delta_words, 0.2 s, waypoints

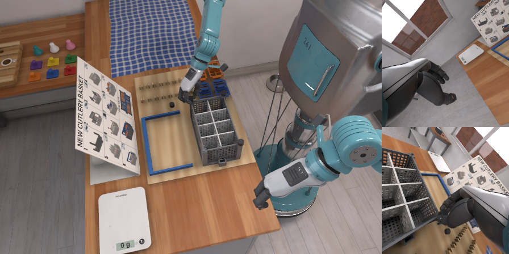R -42 891 740, 0 100 0, -75 1 -66, 13, tips 15 33 124, 22 61 125, 4 62 126. L 155 633 239, 0 100 0, 95 0 33, 40, tips 15 -19 124, 21 -74 125, 4 -74 125. Base. Camera 1027, -4 83 56, 100 5 0

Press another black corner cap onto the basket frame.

R down 2 tipaway 0 close 13t501511496i499493498m500495498 L right 0 close 1t500500500i500500500m500500500
